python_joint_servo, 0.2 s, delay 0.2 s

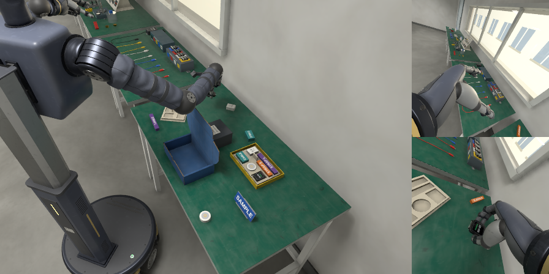R joints 32 38 -20 61 59 -53 -29, 629 -406 920, 2 -1 -100, 94 34 1, 34, tips 15 17 124, 24 66 125, 6 66 125, -10 43 56, -22 41 51. L joints 54 48 -41 143 22 -93 124, 514 150 1319, 64 -58 -51, -72 -69 -11, 96, tips 15 12 123, 23 -106 124, 6 -106 125, -10 -40 67, -21 -39 60. Torso joints 858. Base. Camera -530 -760 1753, 68 22 -69, 32 -95 1
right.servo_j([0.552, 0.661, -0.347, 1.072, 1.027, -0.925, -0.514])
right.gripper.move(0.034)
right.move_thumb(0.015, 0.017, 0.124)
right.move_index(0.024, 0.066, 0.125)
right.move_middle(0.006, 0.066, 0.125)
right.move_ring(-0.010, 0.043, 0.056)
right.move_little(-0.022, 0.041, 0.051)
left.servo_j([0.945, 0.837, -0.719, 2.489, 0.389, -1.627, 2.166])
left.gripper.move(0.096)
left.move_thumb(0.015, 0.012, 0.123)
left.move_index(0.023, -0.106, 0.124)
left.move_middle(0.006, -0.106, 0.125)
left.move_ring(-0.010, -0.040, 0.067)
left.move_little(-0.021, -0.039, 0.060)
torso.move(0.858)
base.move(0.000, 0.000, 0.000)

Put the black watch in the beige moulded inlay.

right.servo_j([0.539, 0.492, -0.451, 1.231, 0.656, -0.932, -0.091])
right.gripper.move(0.019)
right.move_thumb(0.016, 0.033, 0.122)
right.move_index(0.023, 0.058, 0.123)
right.move_middle(0.005, 0.058, 0.123)
right.move_ring(-0.010, 0.043, 0.055)
right.move_little(-0.021, 0.041, 0.051)
left.servo_j([0.944, 0.838, -0.718, 2.488, 0.390, -1.625, 2.166])
left.move_middle(0.005, -0.106, 0.125)
